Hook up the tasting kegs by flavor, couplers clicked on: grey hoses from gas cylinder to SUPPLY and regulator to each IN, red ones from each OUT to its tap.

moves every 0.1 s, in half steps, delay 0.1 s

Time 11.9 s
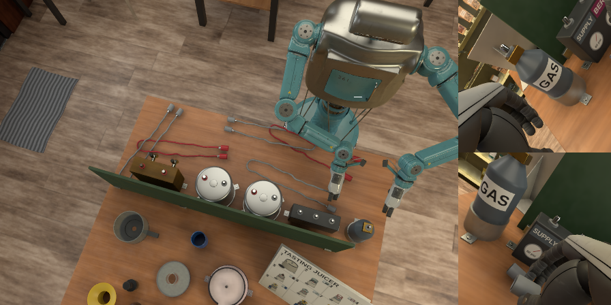C571 R593887340504599486466488407018t515532624i522563625m506565625e538831412 L645874322515598484544507589030t515476624i521431625m504431625e714817381

R466448520502476527500 L456506513
R465450521502476527500t508547471 L433508520498502501500
R463452522504476526500 L418510525496502501500
R461452522504476526500e459454504 L411512524496502501500e434518476
R461454524504476526500e460452506 L410514520497502503500e429516477
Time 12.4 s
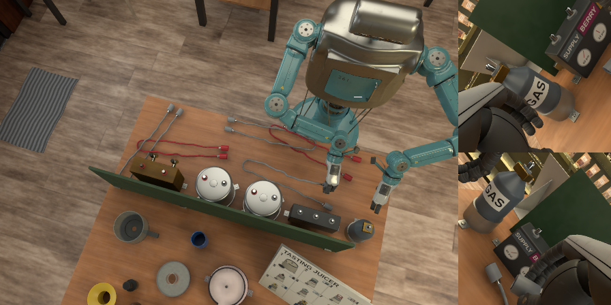C571 R584874345485598486489485402018t515532624i522563625m506565625e529823412 L631876326515597483545509589030t515476624i521431625m504431625e705821377

R459456525504476526500e461454509 L411516516497502503500e426518482
R459456525504476526500 L410518514496502501500e423520485
R459456525504476526500 L411520510496502501500e420520490
R459458525503476524500 L414522505496502501500
R457458525501476525500 L429520500497502503500
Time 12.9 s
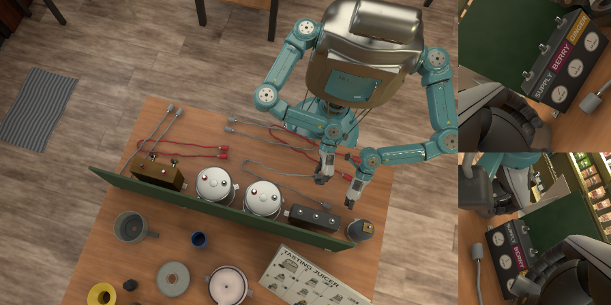C571 R571861353464592483518488402018t516532624i522563625m506565625e516809416 L605881330513597480546512588030t515476624i521431625m504431625e680827373

R459460525502476527500 L447516497
R466466520502480522500 L472508496
R475474516503486516500
R486486508502492508500 L500500500
hold
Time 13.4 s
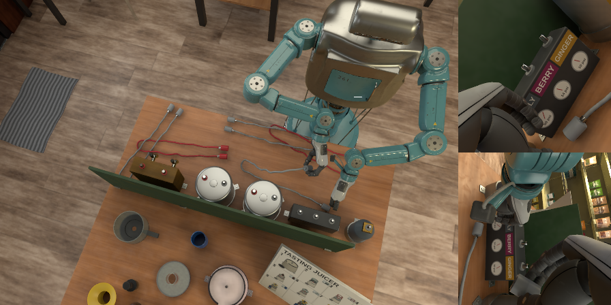C571 R562852358451584476536494407018t516532624i522563625m506565625e510803421 L595884330512597479547514587030t515476624i521431625m504431625e673829373

hold
hold
hold
hold
L477508494492500502500
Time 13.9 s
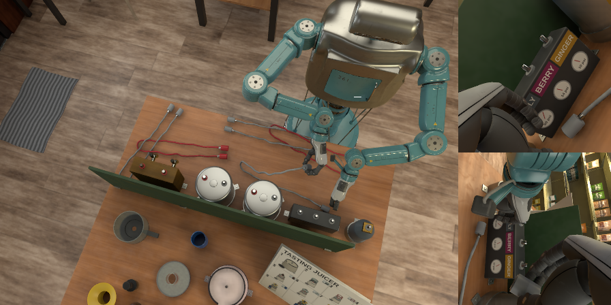C571 R561852358451584476537495407018t516532624i522563625m506565625e509802421 L595884330512597478547514587030t515476624i521431625m504431625e673829373

L457518488485500506500
L457538490484500509500
L471554492484500509500e472532519
L487556498489500505500
L496548499m500499500
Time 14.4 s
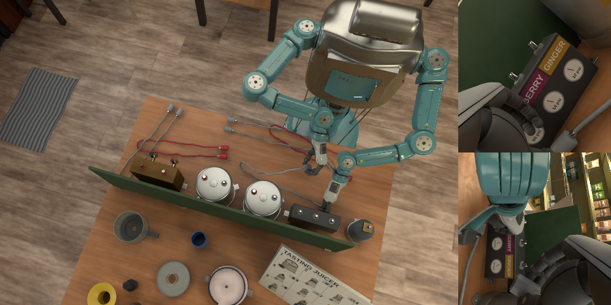C571 R561851358451584476537495407018t516532624i522563625m506565625e509802421 L587893327506594467546527585030t515476624i521431625m504431625e665836377

L499540498
L500528500
L503516503509500495500m500498500
L504510505518500490500
L504504505525500486500
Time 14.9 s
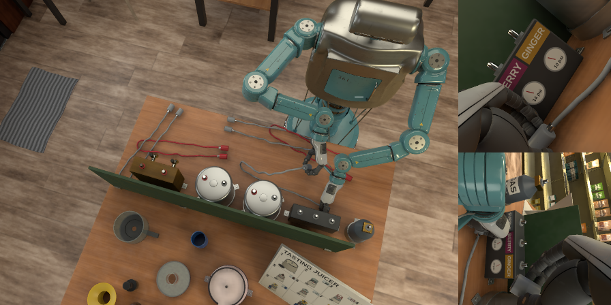C571 R561852358451584476537495407018t516532624i522563625m506565625e509802421 L587901328508595470546523586030t515476624i521431625m504430625e663838379

L503504503525500486500
Rt509547471 L500502500516500491500m500501500
hold
R500500500
Lm500499500
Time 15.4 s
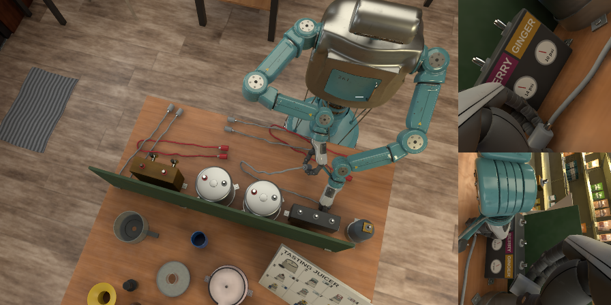C571 R561852358451584476537495407017t518531624i522564625m506564625e509802421 L588901329515597483547508588030t515476624i521431625m504431625e660836378

Ri497465481m499483492
hold
Lm499498501
hold
Rt503548470m501485493
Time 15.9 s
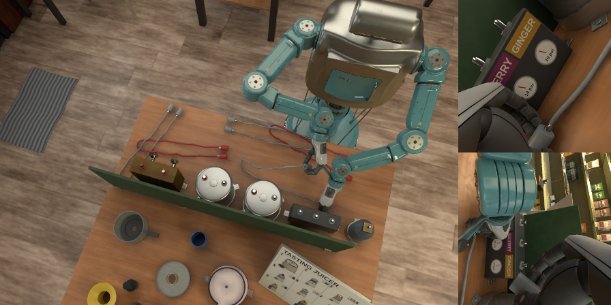C571 R561852358451584476537495407017t520531624i522564625m504562624e509802421 L588901329515597483547508588030t515476624i521431625m504431625e660836378

Lm500498500
hold
hold
hold
Lt500499500i500501500m500501500
Lt500495500i500505500m500505500
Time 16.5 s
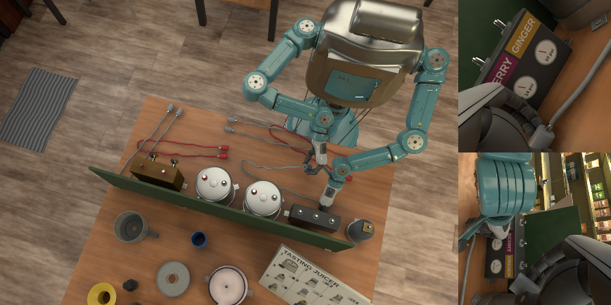C571 R561852358451584476537495407017t519531624i522564625m505563625e509802421 L588901329515597483547508588030t515476624i521431625m504431625e660836378

Rt503548471 Li500505500m500505500
Lt500495500i500505500m500506500
Lt500501500i500501500m500506500
Lt500501500m500503500
Lt502484496i500510497m500504498
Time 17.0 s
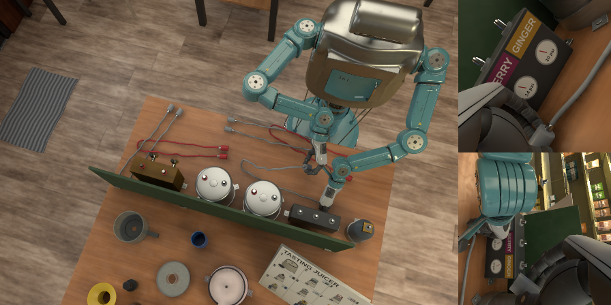C571 R561852358451584476537495407017t518531624i522564625m505563625e509802421 L588901329515597483547507588023t515474625i521435626m504438626e660836378

Lt504464485i499523491m501509495
Lt507450472i498532484m501516492
Rt503548471 Lt507451471i498533483m501517491
Li498534482m500519490
hold
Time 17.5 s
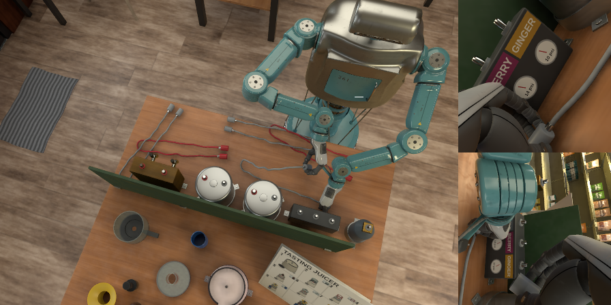C571 R561852358451584476537495407017t517531624i522564625m505563625e509802421 L588901329515597484547507588017t515469624i521436625m504437625e660836378

Lm501519491
hold
hold
L502488501
L505470503e513482488
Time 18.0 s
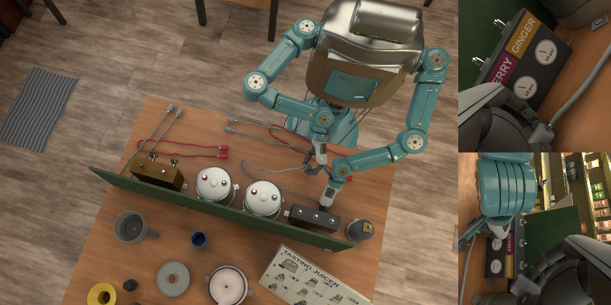C571 R561852358451584476537495407017t516532624i522563625m505564625e509802421 L588901329515597484547507588017t515469624i521436625m504438625e660835378

Rt505547471m500482491 L512450498500498506500e530474481
L524434495500494513500
L529434491500488521500
L529448491500484529500
L529458491501484531500
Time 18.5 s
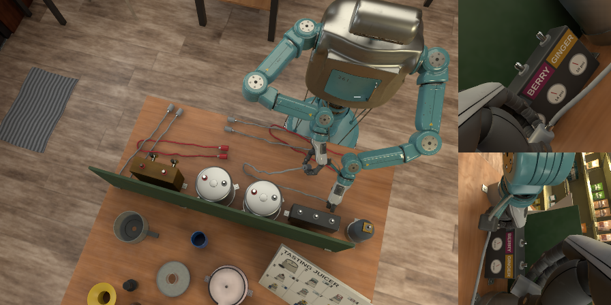C571 R561852358451584476537495407017t514532624i522563625m503564625e509802421 L592887328505599484541513590017t515469624i521436625m504438625e670831374

L531460491500484534500
L530458489500484534500
L532460488500484534500
L532462488500484534500e553502511
L532464488498482534500e552502512
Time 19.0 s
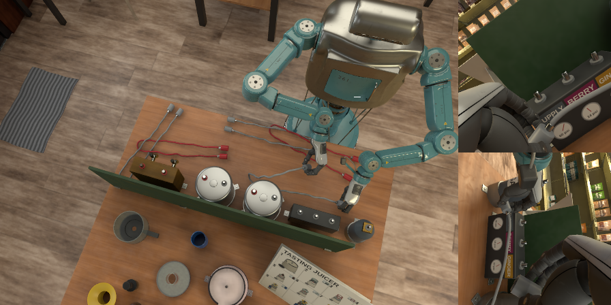C571 R561852358451584476537495407017t514532624i522563625m503565625e509802421 L600876325477596482521523595017t515469624i521436625m504438625e686832375

L532464488497482532500
L534466488499484532500
R507500489495496506500 L533466486500484534500
R518504478491490511500 L533466486500484534500
R529510464489484518500e529500477 L533466486500484534500
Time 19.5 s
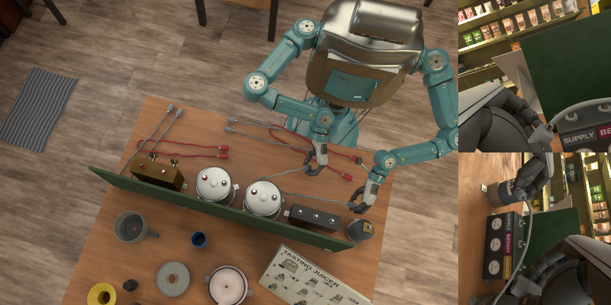C571 R563852355449581472540494409017t514532624i522563625m503565625e511803420 L608865321450583474495527596017t515469624i521436625m504438625e701834381

R536514454485480521500e536502473 L533466486500482534500
R538514447482478522500e541506471 L536468487498482534500
R538514447480476525500 L536470487498484534500
R538512447480476525500 L533470486500484534500
R539514449482476524500 L533470486500482534500
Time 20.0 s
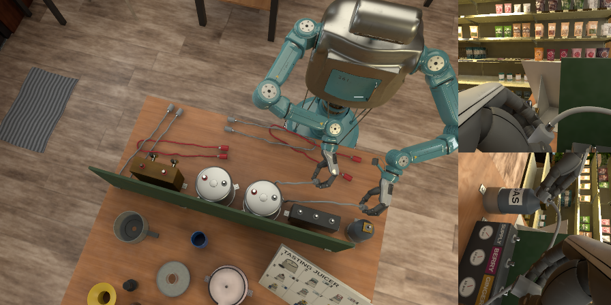C571 R573855341441563449559491420017t514532624i522563625m503565625e522805412 L617855317432564464473523593017t515469624i521437625m504437625e709837387

R538514447482476524500 L533470486498482534500
R538514447482476522500 L533470486498484534500e520508519
R538514447482476522500t508547472m502481490 L533470486500484534500
R538514447482476524500e543512483 L533470486500482534500
R537514447482476524500e544512485 L533472486498482534500
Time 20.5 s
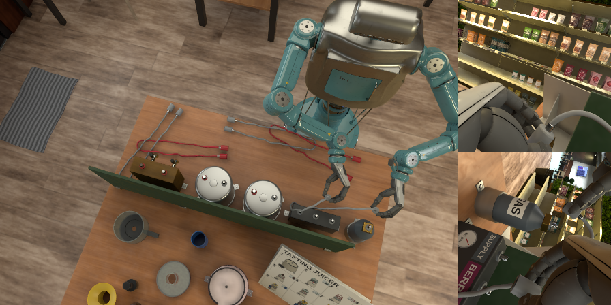C571 R583858326443540428577494436018t514532624i522563625m506565625e533809407 L625846313422540452452512587017t514469624i521437625m504437625e714840392

R536514445482476522500e543518489 L533472486498484534500
R530512454483480520500e538520493 L528476488498486530500
R525510463488484516500 L522482489501488523500
R515508479493490511500 L513490494500492515500
hold
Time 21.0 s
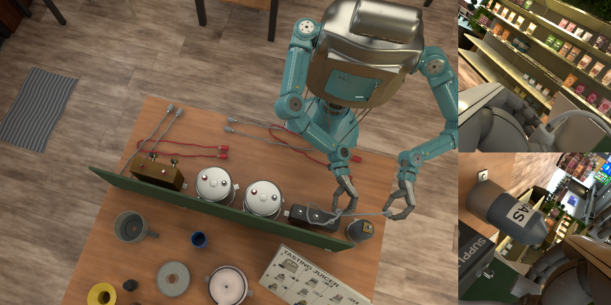C571 R591860314451521416586501450018t514532624i522563625m506565625e543813405 L632840309421521442441500581017t514469624i521437625m504437625e715843395

R500500500 L500498500
hold
hold
Rt509547472i497465481m499480491 L484502488498500501500
L462502472494500500500
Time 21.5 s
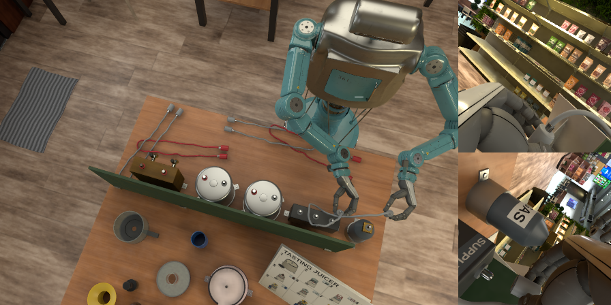C571 R591860314451520415587501450018t514532624i522563625m506565625e543813405 L632840309421521442441500581017t514469624i521437625m504437625e715844395

R492506486500500492500 L444508458492500500500
R480514468498502480500 L438516454492500500500e429520473
R478522469500502479500 L450524465494500502500
R487528483500502487500 L471526479
R496524495 L489522493
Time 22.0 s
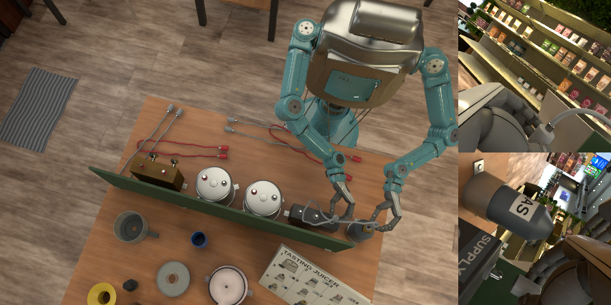C571 R587864309452526416585490449018t515532624i522563625m505565625e543819406 L618844299421517441441505581017t514469624i521437625m504437625e698849390

R502518499499500498500 L498518499500500500500
R500514500 L500516500e491516511
R500516500 L500516500e490520515
R500512500 L501512502e493514511
R500506500
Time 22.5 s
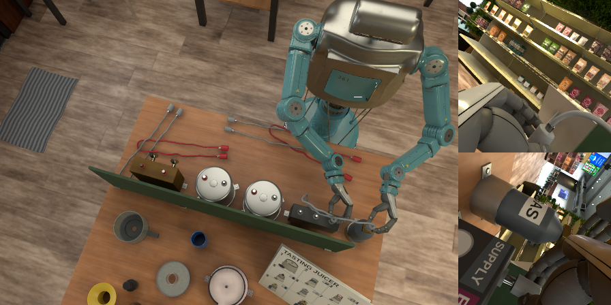C571 R587868309453526416585489449018t515532624i522563625m505564625e544822407 L618849299421517441441505581017t514469624i521437625m504437625e696853392

L500502500
hold
hold
R494508502501500498500 L498506501499500496500
R488516502502500493500 L496516501498502492500
R484526503502502487500 L495526504496502487500
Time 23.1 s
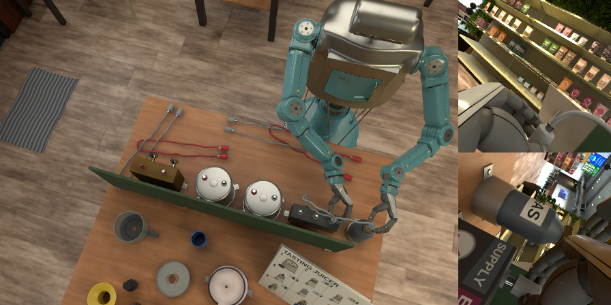C571 R587869309453527416585488449018t515532624i522563625m505565625e544823407 L618849299421518441441507581017t514469624i521437625m504437625e696853393

R482536503502504485500 L493536504495502483500
R481542506504504484500e494522508 L492540507495502483500
R477554507506502486500t508547471i498465482m500481492e494524508 L490550507497502482500
R476554505507502489500 L490550507500502485500
R476544505 L490542507
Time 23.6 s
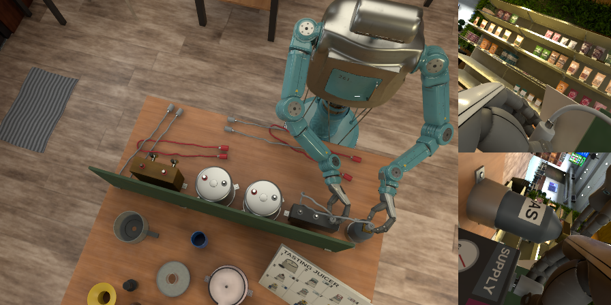C571 R587873309457532416583477449016t508537622i521567626m504570627e543827409 L618853300423523440444521580016t521466623i522434626m504436626e695854393

Rt514540475m501474489
hold
R478534502
R478532502
R482522501 L490528503
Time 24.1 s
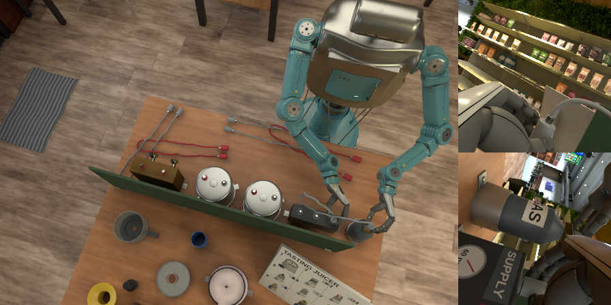C571 R586874310457533416582475449016t505540621i522568626m501572628e543828409 L618853300424524440444522580016t522465623i522433626m504436626e695855394

R486512502 L492516502
R492500500 L496504499
R496490501 L498494499
R498488501 L498492499
hold
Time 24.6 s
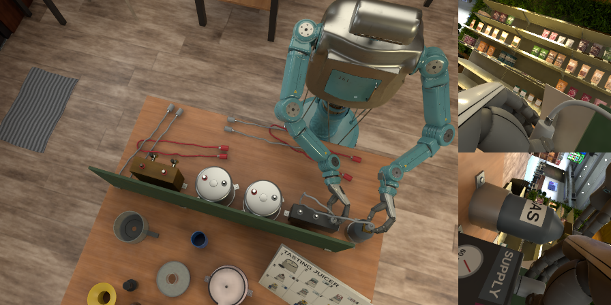C571 R587873309456535417582477447016t508538622i523567626m503571627e542826408 L618853299424526441445521581016t520466623i520434626m504436626e696853393

Rt513541473m502476489
R496492501
Rt511539478i497466484m502478491 Lt503458476i499534485m501518492
R500494500t505519492i498484495m501490497 L499496498t501479492i500516495m500508497
R503496497t499500500i500501500m499500500 L499498498t500500499i500499500m500499500
R505496496t500499500m499501500 L499500496t500501500
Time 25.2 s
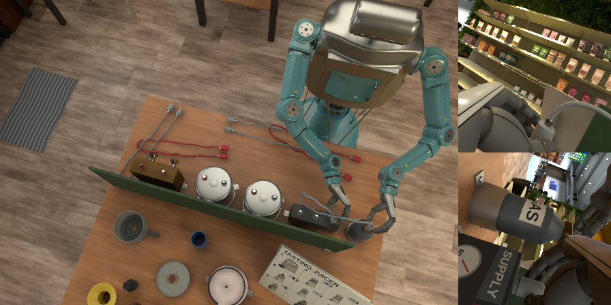C571 R587872309456535418582477447019t508535622i523567626m504570627e543826408 L618852299424527441445520581019t520468624i521433626m503436626e697853393

Ri500502500m499502500 L499500498i500498500m500498500
R507498508t500500499i500503500m499503500 L508500506t500500499i500498500m500498500
R516500525t499499499i500504500m500504500 L522498517t500502500i500496500m500496500e529494508
R527496550503504497500t503492501m501503499 L541496538501502496500t498505500e557486516
R536492573505508494500t505491501i499500499m501499498e486492502 L553492559503506489500t497505501i500499499m501498499e581476526
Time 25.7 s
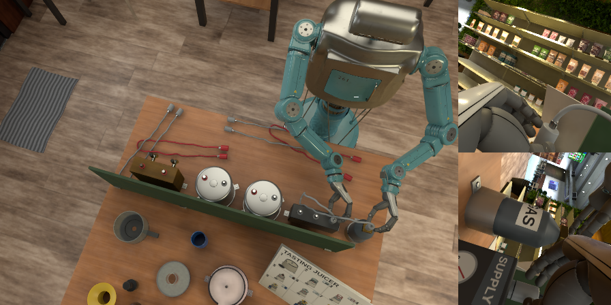C571 R590872314455536418581477446027t509531622i523571626m503575627e542825408 L622852303424527442446521581027t519472623i521429626m504432626e703851394

R534484586507514488500t505493501m501496498e486494502 L547492574505510482500t497503501i500502500e587464524
R528476588511520482500t504497501m500496499e490496501 L530492581507514475500t497501501i500503500m500501500
R521464584515524479500i499499500m500497500e494496500 L515496585510516472500m500501500
R515452579515526479500e498494499 L509496587510516470500
R513446578513526480500e503494497 L505500588510518470500
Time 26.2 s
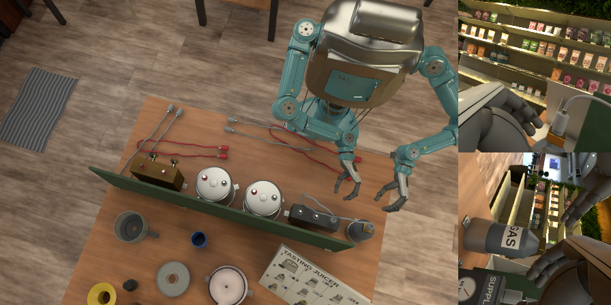C571 R597865335450549429568472432031t515524624i521570625m504570625e539824409 L630851323425545452459525588028t515475625i521431626m504432626e719843399

R512444576513526480500e509494495 L502502589510518470500
R509450566511524482500e511496495 L500502577509516474500
R507460550511518486500e513496496 L499502561506512479500
R505476530506512492500 L500502535504508486500
L500500515
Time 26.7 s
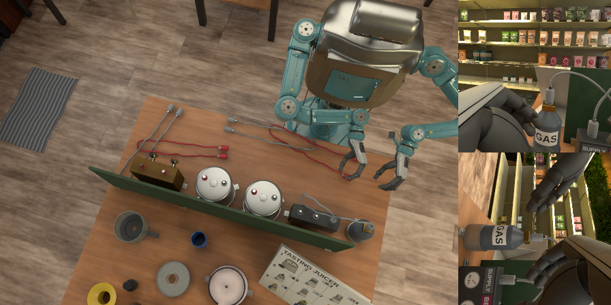C571 R599853353446564445549470418031t515524624i521569626m504570626e540823408 L631852343432565465476526594028t515475625i521432626m504432625e728833401

R501500502
hold
hold
B498497500
B495490500
B491481500
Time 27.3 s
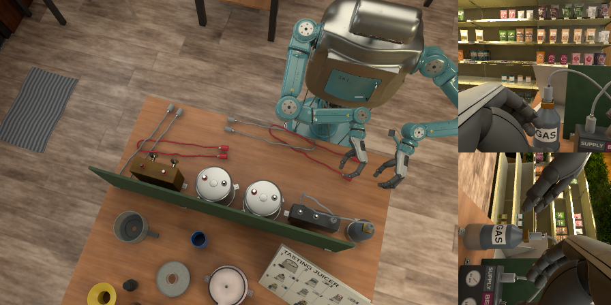C571 R599853354446565446547471417031t515524624i521569626m504570626e540823409 L631852344433566466477526594028t515475625i521431626m504432625e727832402

B486472500
B482464501
B479458501
B476452501
B474447500
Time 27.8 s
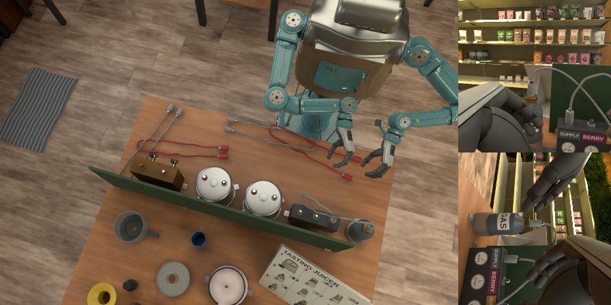C571 R584853368446565446548470417031t515524624i521569626m504570626e523823424 L615852359433566466477526594028t515475625i521431626m504432625e710832418

B472443500
L498500501 B471441501
B471440501
B471441501
B472443501
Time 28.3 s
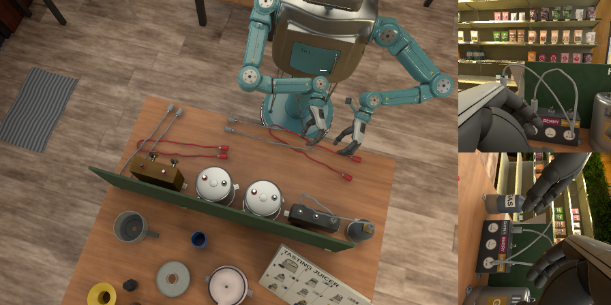C571 R558853393446564446548470417031t515524624i521569626m504570626e496823449 L589852383433566465477526594028t515475625i521431626m504432625e684832443

B473446501
B475450500
B478455500
B481462501
B485469501
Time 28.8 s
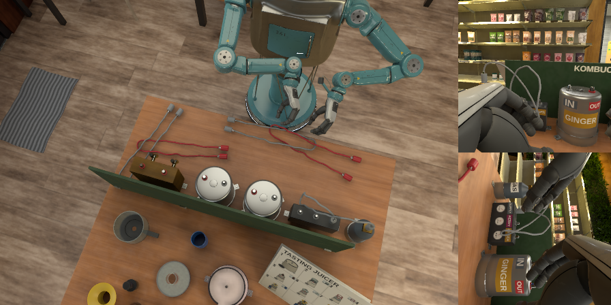C571 R535853414446565446548470417031t515524624i521569626m504570626e475823469 L566852404433566465477526594028t515475625i521432626m504432625e662832463

B489478500
B493486500
hold
hold
hold
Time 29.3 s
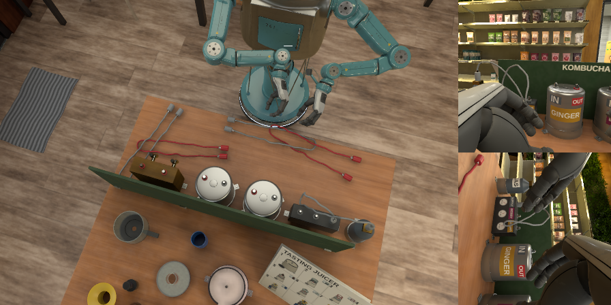C571 R528853421447565445548470418031t515524624i521569626m504570626e469823474 L559852411433566465477526594028t515475625i521431626m504432625e656833468

hold
hold
R473506506503506495500
R445512512505512490500 L496502501
R418516519510518485500 L477510507503504495500
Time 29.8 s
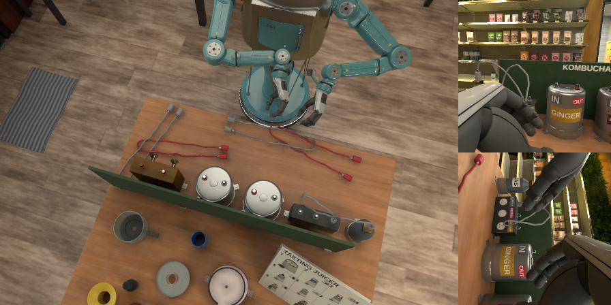C571 R524854421446567448545470416031t515524624i521569626m504570626e465824475 L560852411433566465477526594028t515475625i521431626m504432625e656833468

R403520524511520482500e421512535 L454520513505506488500
R395522524511522482500e415508543 L430530518507510481500
R392522523513524482500e417508551 L415536522510512478500
R393522525513524482500e419506557 L408538527510514476500
R393522525511522480500e421502564 L408540527510514476500
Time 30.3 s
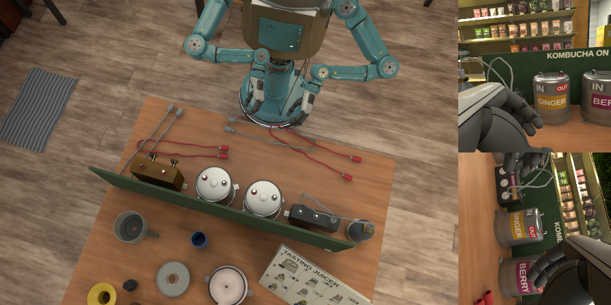C571 R498860428450580466523474406031t515524624i521569626m504570626e443827488 L543859415441576475488522597028t515475625i521431626m504432625e638842458

R393522525511522480500e426498569 L408540527510514478500
R393522525513524482500e431494572 L408538527510514478500
R395524524513524482500e439490572 L410538526510512476500
R394522522511522482500e443484575 L409538524508512477500
R393522525511522482500e447482578 L407540525510514478500
